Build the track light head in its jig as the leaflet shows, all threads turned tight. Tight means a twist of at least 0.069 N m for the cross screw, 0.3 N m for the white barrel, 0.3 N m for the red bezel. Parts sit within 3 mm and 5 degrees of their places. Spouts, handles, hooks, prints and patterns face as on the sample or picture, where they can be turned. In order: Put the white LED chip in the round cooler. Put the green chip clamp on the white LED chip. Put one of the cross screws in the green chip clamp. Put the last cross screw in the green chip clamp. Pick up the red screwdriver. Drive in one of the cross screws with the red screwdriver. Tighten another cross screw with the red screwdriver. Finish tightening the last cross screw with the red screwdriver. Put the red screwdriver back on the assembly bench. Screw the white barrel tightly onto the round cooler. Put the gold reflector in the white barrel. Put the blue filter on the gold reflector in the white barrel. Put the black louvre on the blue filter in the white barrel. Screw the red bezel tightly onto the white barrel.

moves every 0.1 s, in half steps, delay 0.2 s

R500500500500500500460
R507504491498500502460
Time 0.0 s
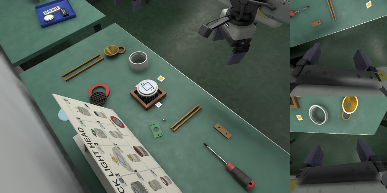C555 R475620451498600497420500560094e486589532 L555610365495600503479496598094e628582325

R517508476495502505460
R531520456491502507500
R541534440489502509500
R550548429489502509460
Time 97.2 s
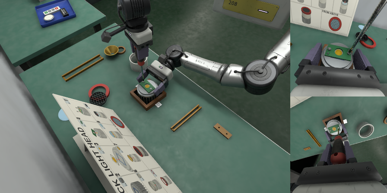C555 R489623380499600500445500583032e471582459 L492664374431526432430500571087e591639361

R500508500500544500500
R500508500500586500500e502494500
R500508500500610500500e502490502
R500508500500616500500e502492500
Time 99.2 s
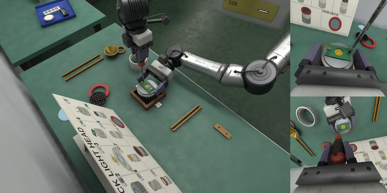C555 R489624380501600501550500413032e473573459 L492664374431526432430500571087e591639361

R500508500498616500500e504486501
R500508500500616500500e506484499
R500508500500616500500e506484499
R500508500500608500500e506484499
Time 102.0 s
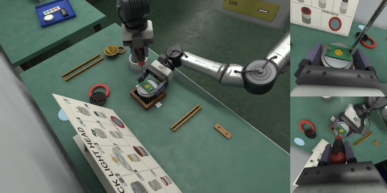C555 R489623380501600501599499515032e472577459 L492664374431526432430500571087e591639361

R500500500500382500500e498510500
R500500500500382500500
R500498500500382500500
R500498500500384500500e498510498
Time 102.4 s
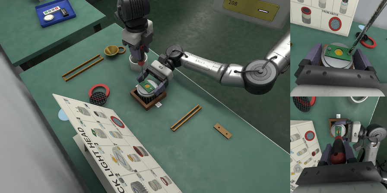C555 R489623380500600501555499583032e471580459 L492664374431526432430500571087e591639361

R500500500500382500500
R500500500500388500500e498506502
R498504500500414500500
R500506500500444500500
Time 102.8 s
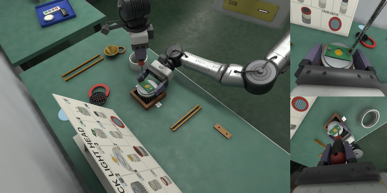C555 R489623380499600501475499597032e471582459 L492664374431526432430500571087e591639361

R500512500500472500500
R500512500500498500500
R500508500500544500500
R500508500500586500500e500494502
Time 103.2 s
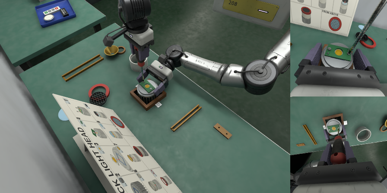C555 R489624380499600500435499576032e471583459 L492664374431526432430500571087e591639361

R500508500500610500500e502490500
R500508500500616500500e502488502
R500508500500616500500e502492500
R500508500498616500500e500496502
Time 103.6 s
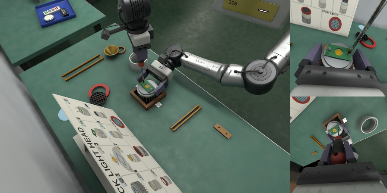C555 R489624380499600501478499598032e471582459 L492664374431526432430500571087e591639361

R502508500498618500500e500496502
R502508500500616500500e502492500
R500508500500616500500e502490502
R500508500500616500500e502490502
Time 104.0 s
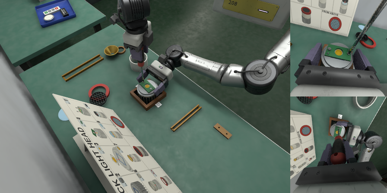C555 R489624380500600501556499583032e471580459 L492664374431526432430500571087e591639361

R500508500500618500500e502492500
R502508500500616500500e502492500
R502508500498616500500e502490502
R502508500500616502500e502490502
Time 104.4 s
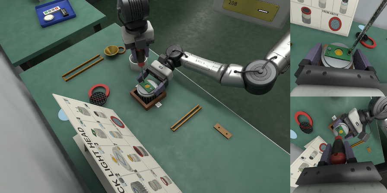C555 R489624380500600501599499517032e472578459 L492664374431526432430500571087e591639361

R500508500500616500500e502490502
R500508500500616500500e502490502
R500508500498616500500e504488500
R502508500500616502500e504488501
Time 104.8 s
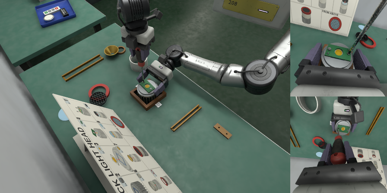C555 R489624380501600501580500440032e472575459 L492664374431526432430500571087e591639361

R502508500500616500500e504488501
R500508500498616500500e504486501
R500508500498618500500e504486501
R500508500500616500500e504486500
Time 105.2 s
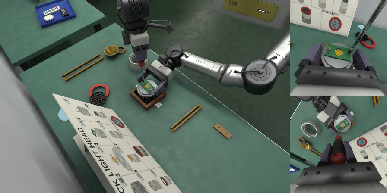C555 R489624380501600500513500401032e473572460 L492664374431526432430500571087e591639361

R500508500500616500500e504488500
R500508500500610500500e506486499
R502508500500572502500
R502508500500530502500
